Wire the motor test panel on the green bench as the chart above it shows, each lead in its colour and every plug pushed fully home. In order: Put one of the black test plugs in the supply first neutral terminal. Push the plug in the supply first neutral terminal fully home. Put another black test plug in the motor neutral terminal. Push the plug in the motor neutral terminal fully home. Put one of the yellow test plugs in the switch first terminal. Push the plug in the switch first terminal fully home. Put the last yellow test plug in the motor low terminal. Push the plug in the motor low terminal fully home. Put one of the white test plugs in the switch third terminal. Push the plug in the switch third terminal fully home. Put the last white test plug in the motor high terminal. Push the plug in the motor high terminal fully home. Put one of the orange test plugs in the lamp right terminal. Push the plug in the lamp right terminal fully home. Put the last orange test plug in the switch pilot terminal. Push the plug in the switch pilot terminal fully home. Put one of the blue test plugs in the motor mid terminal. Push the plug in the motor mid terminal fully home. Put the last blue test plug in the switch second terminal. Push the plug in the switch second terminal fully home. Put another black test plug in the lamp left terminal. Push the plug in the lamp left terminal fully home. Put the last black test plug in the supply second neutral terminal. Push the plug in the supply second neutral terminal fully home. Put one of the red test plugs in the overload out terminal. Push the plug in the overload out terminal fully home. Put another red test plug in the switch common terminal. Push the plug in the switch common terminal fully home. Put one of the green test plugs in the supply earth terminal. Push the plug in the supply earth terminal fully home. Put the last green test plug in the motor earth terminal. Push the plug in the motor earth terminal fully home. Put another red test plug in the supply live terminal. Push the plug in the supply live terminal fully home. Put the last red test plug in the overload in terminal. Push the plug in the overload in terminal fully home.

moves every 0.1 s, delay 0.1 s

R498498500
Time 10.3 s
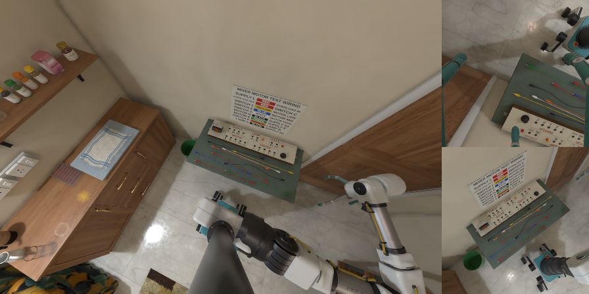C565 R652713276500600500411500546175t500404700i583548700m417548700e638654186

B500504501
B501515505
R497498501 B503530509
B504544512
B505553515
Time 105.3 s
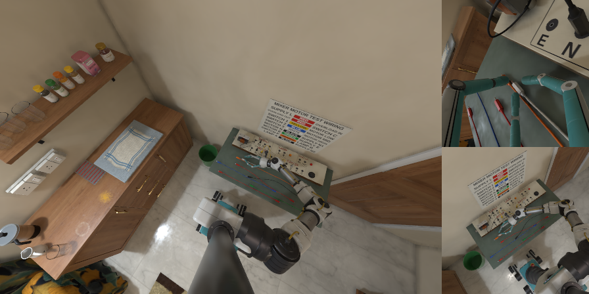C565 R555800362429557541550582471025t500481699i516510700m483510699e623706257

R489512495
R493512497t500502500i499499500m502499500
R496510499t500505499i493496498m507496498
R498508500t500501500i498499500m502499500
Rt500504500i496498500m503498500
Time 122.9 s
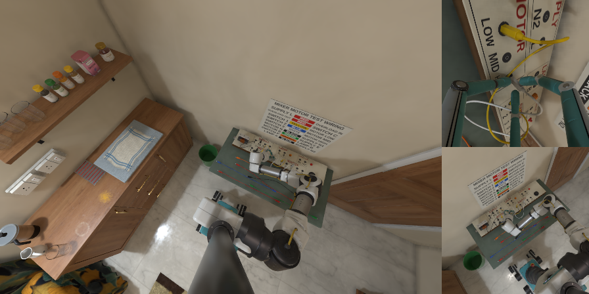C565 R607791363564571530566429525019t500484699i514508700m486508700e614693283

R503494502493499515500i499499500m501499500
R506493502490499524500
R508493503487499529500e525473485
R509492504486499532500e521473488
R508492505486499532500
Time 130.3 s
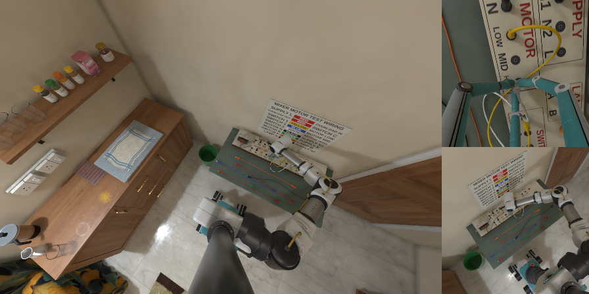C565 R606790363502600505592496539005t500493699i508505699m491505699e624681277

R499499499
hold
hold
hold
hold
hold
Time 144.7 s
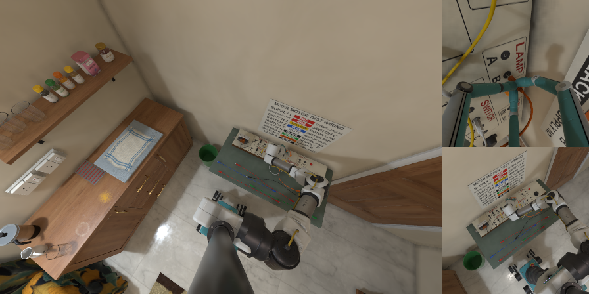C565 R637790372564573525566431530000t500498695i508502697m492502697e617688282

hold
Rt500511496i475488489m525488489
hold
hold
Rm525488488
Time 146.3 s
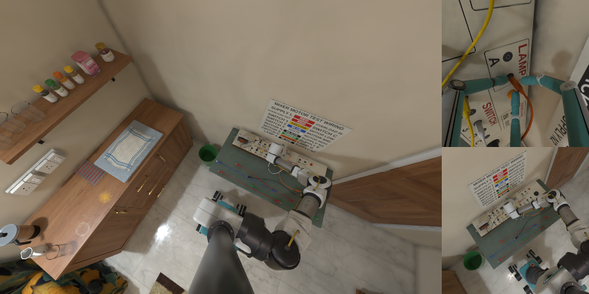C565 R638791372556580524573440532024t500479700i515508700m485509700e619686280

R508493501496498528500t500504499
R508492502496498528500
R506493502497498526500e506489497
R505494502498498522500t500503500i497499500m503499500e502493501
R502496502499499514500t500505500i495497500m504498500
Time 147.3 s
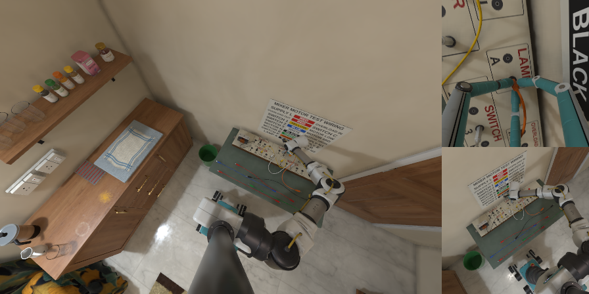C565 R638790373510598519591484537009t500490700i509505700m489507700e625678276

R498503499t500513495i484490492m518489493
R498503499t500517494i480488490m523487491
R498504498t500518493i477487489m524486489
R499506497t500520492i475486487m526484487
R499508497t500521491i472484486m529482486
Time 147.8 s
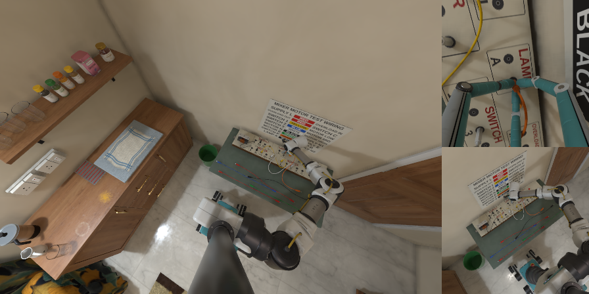C565 R638791373510598519591484537005t500492699i507504699m491507699e625679277

R499509496
R498511496m528482486
R499513496
R499514496
R499514496
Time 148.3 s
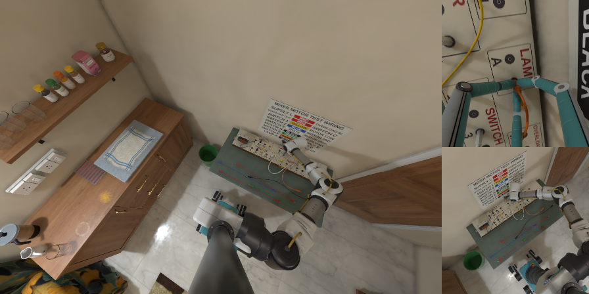C565 R639793373510598519591483537005t500493698i508504700m493508699e626680277

R499511496
hold
hold
R499505498t500516494i474486487m523482488
R499500499t500505498i487494494m510489495
R498499499t500492501i502502498m495498499
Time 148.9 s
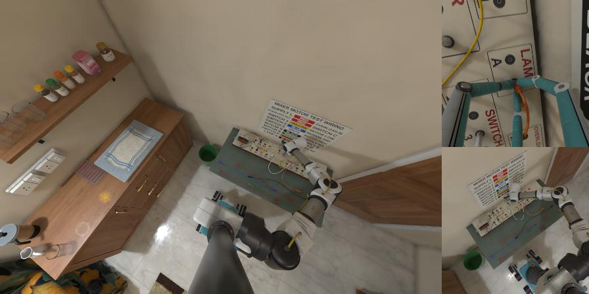C565 R639793374510598520591483537005t500494697i509504700m494509699e626681277

R498498499t500487502i508506500m490501501
R498490497t500487502i509507500m489501501
R498479495t500493501i507505501m491502501e508487494
R500466488t500499500i502501500m497501500e517478483
R500459479500498499500m501501500e522473477
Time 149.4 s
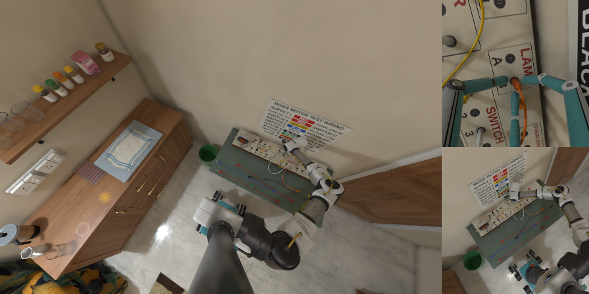C565 R638791372510598519591484537028t500480699i518510699m482509699e626679275

R502461465497491495500i499499500m502500500
R503466456493482491500
R503477451489474487500
R504485452487470485500
R503493455485467484500
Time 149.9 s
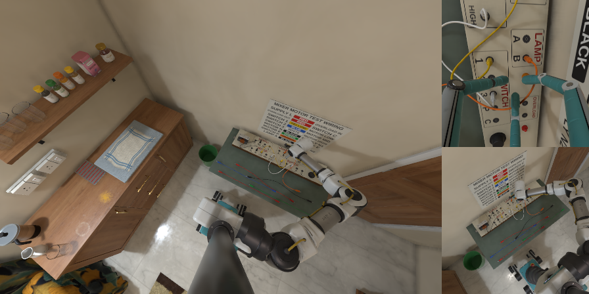C565 R640776357516598515581478554026t500480699i517510699m483510699e636668262

R502497459483465484500e505487493
R502500463480464484500
R501502467479465485500
R501503469477465486500e498500505
R501504470475465487500e497506506
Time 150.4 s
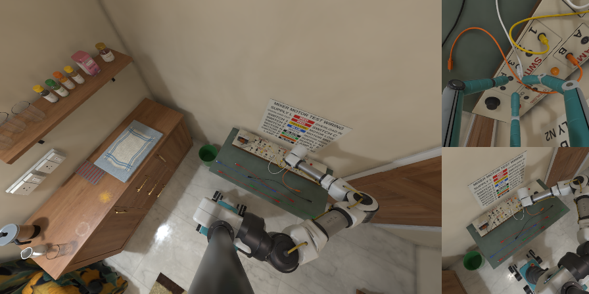C565 R643774339535594504535483592026t500480699i517510699m483510699e638662258

R501506470474466487500e497513504
R501506471473467488500e496517505
R501508471471467489500e496520503
R501508471470468490500e495522504
R501510470468470491500e495521503
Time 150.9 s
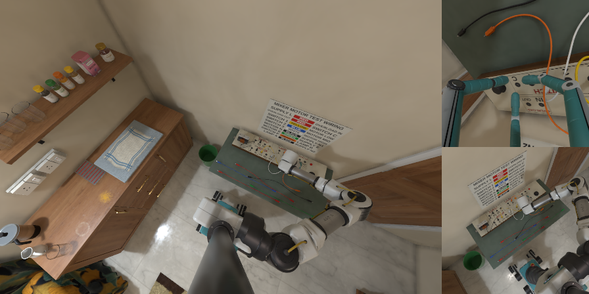C565 R645777325554584491483521596026t500480699i517510699m483510699e637667260

R502512468468471492500e495522502
R503515466467473493500e494522503
R503518464467474494500e494520503
R503522463468477495500e493526500
R503526463470480495500e493526498
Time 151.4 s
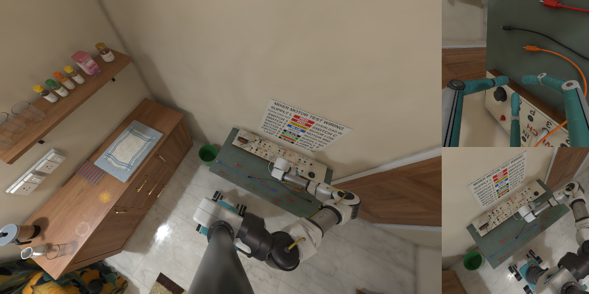C565 R648782310569570480452565559026t500480699i517510699m483510699e635676261

R503530466475484496500e491528499
R503531473480488497500e490530498
R501530482488493499500e491527497
R500526489
R499516495499499500500
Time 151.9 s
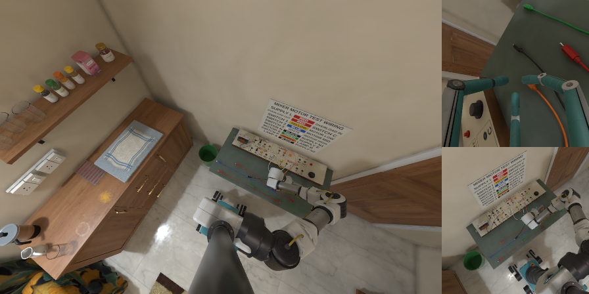C565 R650795296578558474446582520026t500480699i517510699m483510699e631688261

R499507498
hold
hold
hold
R502504501e499507495
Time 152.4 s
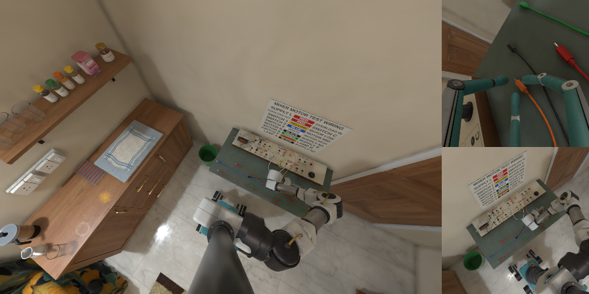C565 R650799294578557474446582518026t500480699i517510699m483510699e629691261

R504510502500499500500e497514492
R504513501e495517494
R501512500t500502500i498499500m502499500
R499510500t500505499i494497498m506496498
R499508500t500501500i499499500m501499500
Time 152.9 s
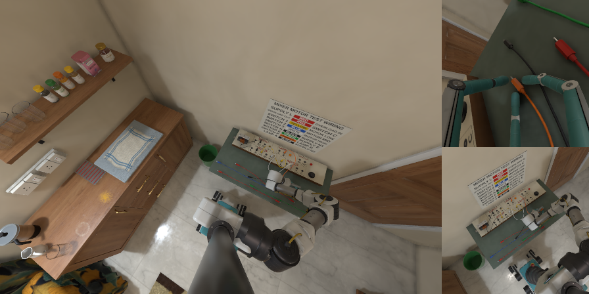C565 R652804295578557475445582518024t500481699i516509699m484509699e628696259

Rt500504500i497498500m503498500
Rt500503501m502500502
R499501499i497501501m502501501
Rt500504499i495499499m505499499
Rt500512496i485494495m515494494
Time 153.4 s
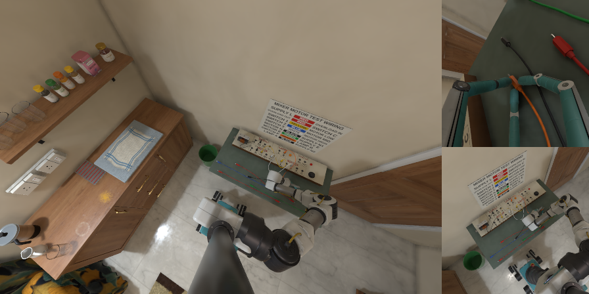C565 R652806295578557475445582518013t500487700i512504699m488504699e628697259

Rt500513495i483493494m517493493
Rt500515494i476490490m524489490
R499498499t500516494i475490489m526489489
R499495499t500515494m525490489
R499490499
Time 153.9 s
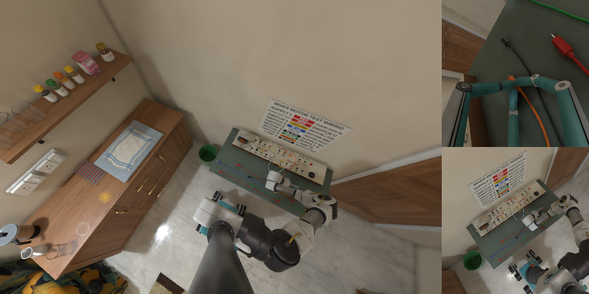C565 R652806295578557475445582518001t500495696i509501697m492500698e627697259

R499482500501501500500i475489488m525489488
R498475502503501501500t500512495
R497468506509502504500
R497464509516504508500
R498461513524507513500e528463459
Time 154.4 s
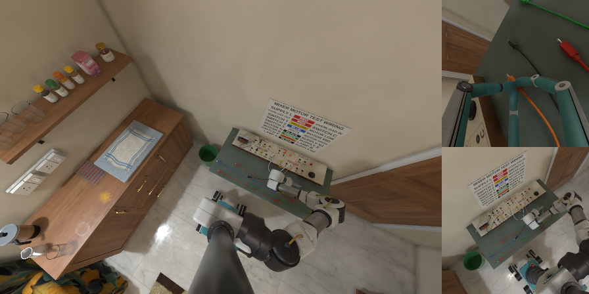C565 R651797296576562478443579524001t500496696i508501698m492501698e631692256

R499461516530509517500
R501464518533511521500
R503469519535512523500
R505474519535514525500
R506478520534515527500
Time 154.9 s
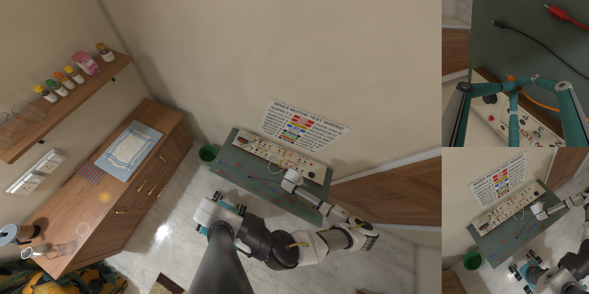C565 R650784306552585503433539563001t500496696i509501698m492501698e642677233

R507482521532515529500
R509485522531515531500
R511488523529516533500
R512492525527515534500e499489478
R514496528523514531500
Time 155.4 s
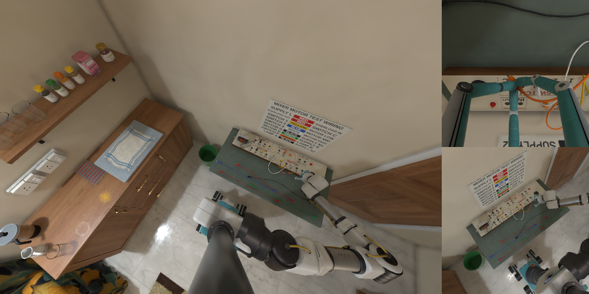C565 R651778318515591538448475582001t500497696i508501698m492501698e643670211

R515500530520512528500
R515506531516510524500
R516511531513508521500
R512516527509505514500
R507520521505503508500
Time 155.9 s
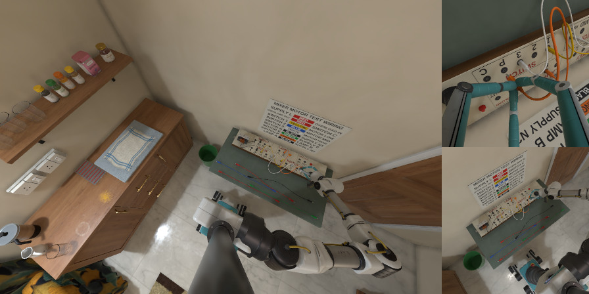C565 R657779333488579561479438576000t500497696i508501698m492501698e643669214

R502517512
hold
hold
hold
hold
hold
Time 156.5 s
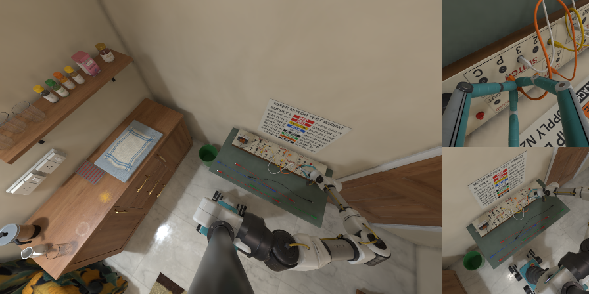C565 R659785338486576563483435574001t500497696i509501698m492501698e643674222

hold
R496498499
hold
hold
hold
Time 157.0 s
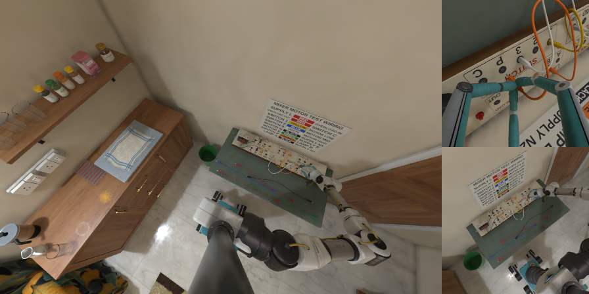C565 R658785338486576563483436575001t500497696i509501698m492501698e643674222

R497502498503500499500
R497507497506500499500
R497508496505500499500
R498506498
R498504500
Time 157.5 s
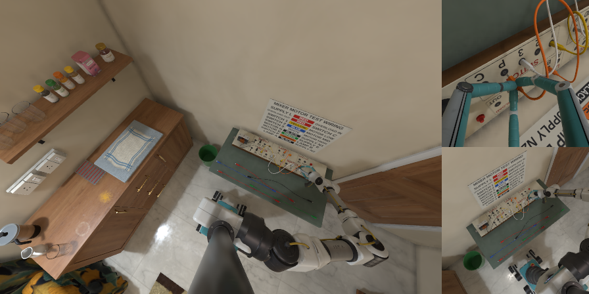C565 R658787337486573567483432571001t500497696i509501698m492501698e642676220

R497505500
R497505499
R497505499
R497505498
R497505498
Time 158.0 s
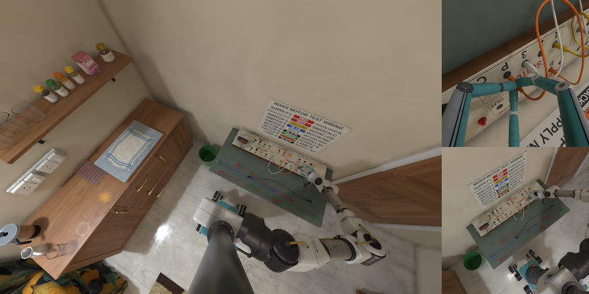C565 R658790337486573567482432571000t500497696i508502698m492501698e642678221

hold
hold
hold
R497500499i476489489m525489488
R497499500t500506498i482493493m518493493
Rt500495502i495501499m504501499
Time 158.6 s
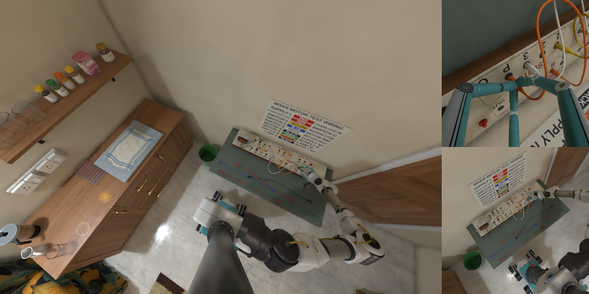C565 R658791337487573567482432571000t500497696i508502698m492501698e642679221

Rt500487503i505506501m495506501
Rt500487504i506507502m493507502
R497498500499500499500i507506502m493507502
R497496502492500498500t500498501i503503501m496504501e503487514
R496494505484500496500i501500500m500501500
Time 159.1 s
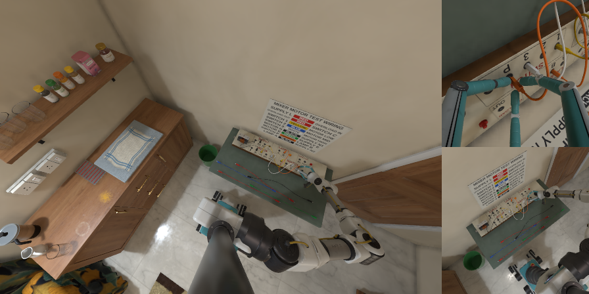C565 R658791337487573567482432571019t500484700i514508700m486508700e642679221

R495492508476501494500m501499500
R495493509471501492500
R496492509468502491500i499500500
R497493510467502491500
R497494509470501492500
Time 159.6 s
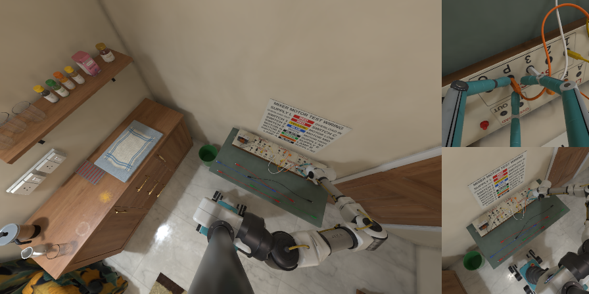C565 R657791338494592538478462590020t500484700i515508700m486508700e642670238

R496495508474501493500t500503500i498499500m503498500
R496496504483501496500t500506500i496497500m505497500
R497498501m505497500
R499500499t500506500i496498500m505497500
R499501499t500506500i496498500m501499499
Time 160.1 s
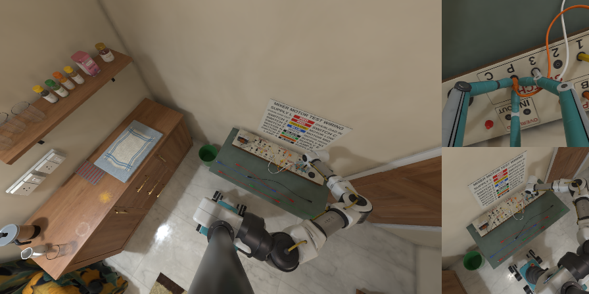C565 R658790338502600505478496597010t500489700i510506699m490506700e638668257

R498501499t500502500i498500500m503498499
R498502499t500510496i488493495m514492494
R498503499t500518492i478487489m524486489
R498504499t500524489i471483485m531482484
R498505498m530482485
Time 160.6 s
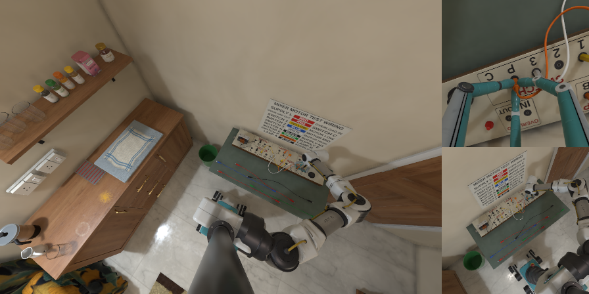C565 R658791338502600505478496597006t500492699i509505699m491506700e637669258

R498506498i472484486
R498508497t500521491
R498511497e497504504
R497513496e497505504
R497514496
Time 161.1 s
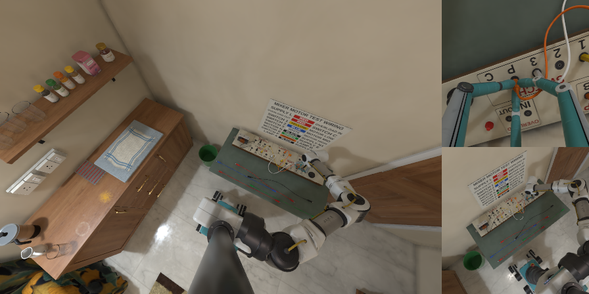C565 R658791339503600505478495597005t500494698i508505699m492506699e638669259

R497514497
R498512497
R497512497
hold
hold
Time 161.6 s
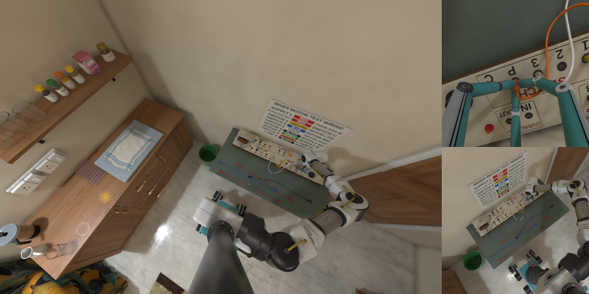C565 R659793339503600506478495597005t500493698i508505698m491506699e638670260

R497505498t500518493i476485489m526484488
R497499499t500506497i489493495m513492494
R498498500t500492501i504501500m498500499
R497497499t500488501i509504501m492504500
R497488498t500487501i510505501m491505500
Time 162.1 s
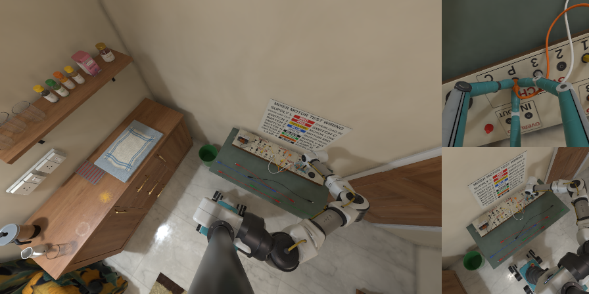C565 R658793338502600505478496597009t500489698i510505698m490506699e637670259

R497475498t500493501i508505501
R496460498t500499500i503502500m498501500
R494448497500499499500e509472484
R489436493498496496500t500501500i499499500m501499500e509464484
R481430489495493493500
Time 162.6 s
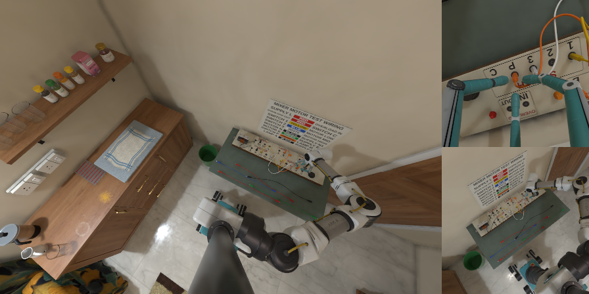C565 R656779337503600505477496597027t500480699i518510699m482510699e639663254

R468435480491489489500
R457449472488486486500i499500500
R449473467485483483500
R446495465482482482500
R446514467479481482500e490512534
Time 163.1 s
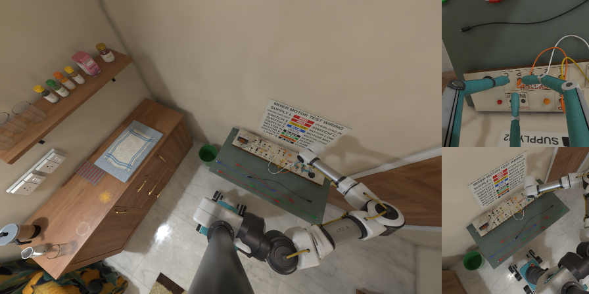C565 R642757326523597492460517590026t500481699i517510699m483510699e642649249

R449525469477480482500e483520548
R451532471476480482500e475524558
R453536471475481483500
R454541471475483485500
R455546471476485486500
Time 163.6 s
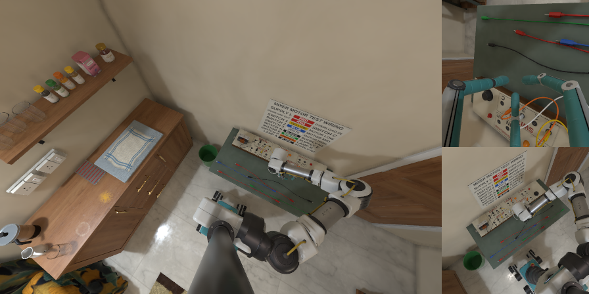C565 R622768311553580472446557562026t500481699i517510699m483510699e633656270

R456550471478488488500
R458552472481490490500
R463550475485493493500e456551528
R471546480489495495500
R480538486
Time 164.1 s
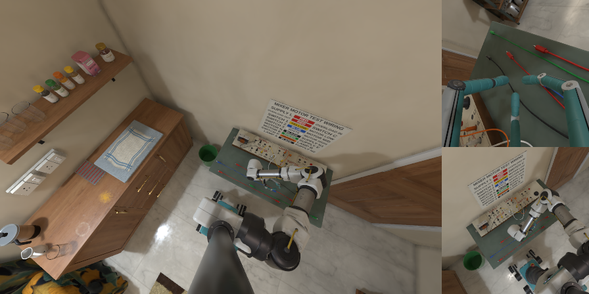C565 R606789298570559461450580532026t500481699i517510699m483510699e612679291

R488530491
R494518495
hold
hold
hold
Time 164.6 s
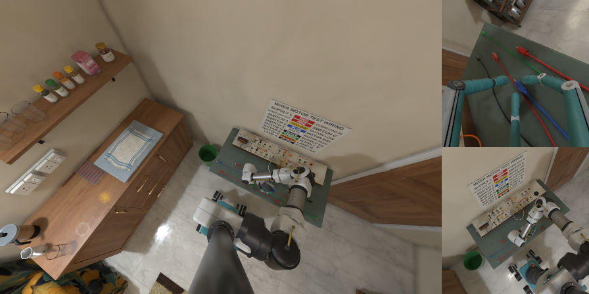C565 R603799294572557460450582528026t500481699i517510699m483510699e605690293

hold
hold
hold
R500499501
hold
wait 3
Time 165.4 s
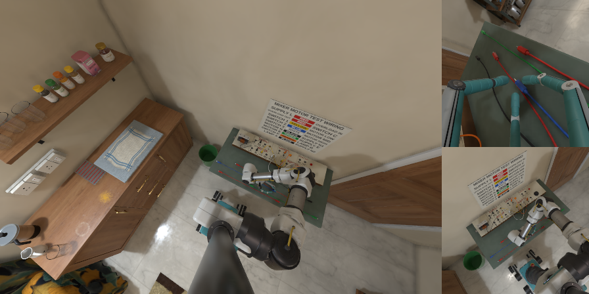C565 R603799295572557460450582528026t500481699i517510699m483510699e605690293

R502505499500499500500
R505510500500498500500
R504513500
R502512500t500502500i498499500m502499500
R499511499500499500500t500504499i496497499m504498499
R499509499t500509497i488493496m511494496
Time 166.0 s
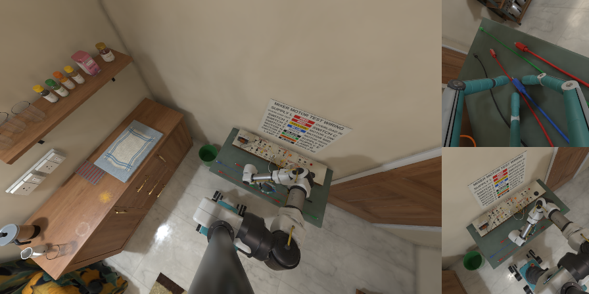C565 R605803295572557461450582527025t500481699i516509699m483509699e604692292

Rt500504500i497498500m503499500
Ri499500502m501501502
Rt500496502i501503502m498504502
Rt500507498i490497497m509497498
Rt500516494i479491491m520491492
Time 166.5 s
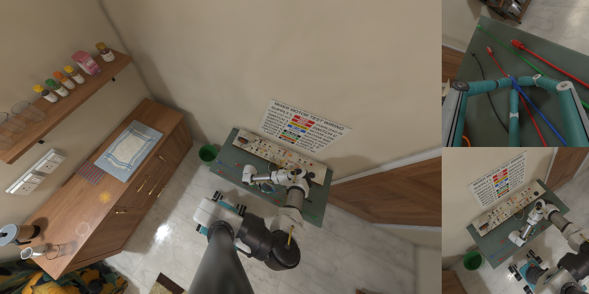C565 R605806295573557462450582527012t500486699i511504699m488504698e603694292

Rt500521491i473487487m526488488
Rt500512495i479491491m521492491
Rt500508498i483494494m517495494
Rt500512496i477490490m523492490
Rt500513495i475490489m524491490
R499496499m524491489
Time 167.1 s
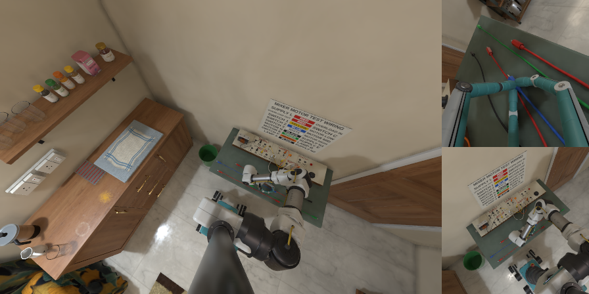C565 R605806295573557462450582527001t500495696i508501697m491500697e603694292

R499490500
R498482502i475489488m525490489
R496474507501500500500e506481505
R492466515504501503500e511472505
R489460523508501507500e519463501
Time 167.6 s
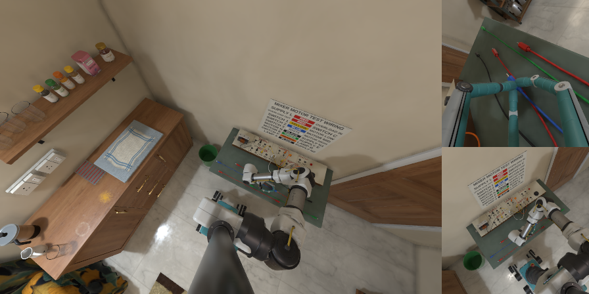C565 R604800296572558462449582528001t500497695i508501698m491501698e605691293

R488455531514502512500e530454493
R488453536519503516500
R490454539524505520500
R491458539527506523500
R494463538528507525500
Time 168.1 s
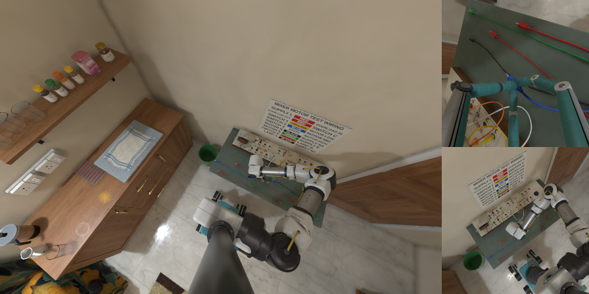C565 R598782312555581478435558549001t500497695i508501698m491501698e618671288

R496468536528507527500
R498472536528507529500
R500476537528508530500e537494428
R502479539527508531500e529501431
R504483542526508531500e521506439
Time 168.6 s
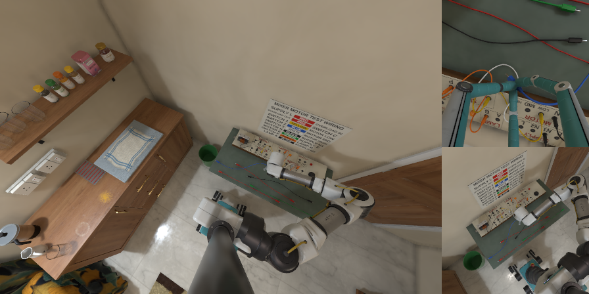C565 R594771332515598513429501571000t500497695i508501698m491501698e637662262

R506489547524507531500e514511451
R509497551523506530500e507515468
R512510554520505527500e501518487
R515523552517505524500
R515535544512504517500
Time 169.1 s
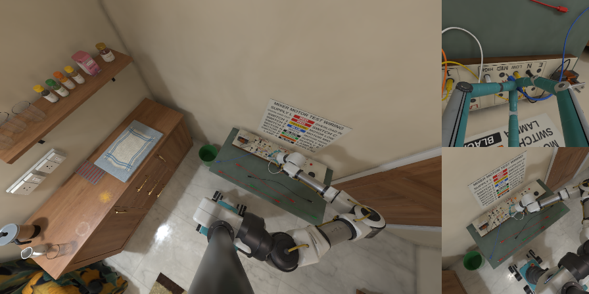C565 R595768356475586545448449568000t500497695i508501698m491501698e642666245

R512541532508503511500
R507540519
R504533510502501502500
R501520504
hold
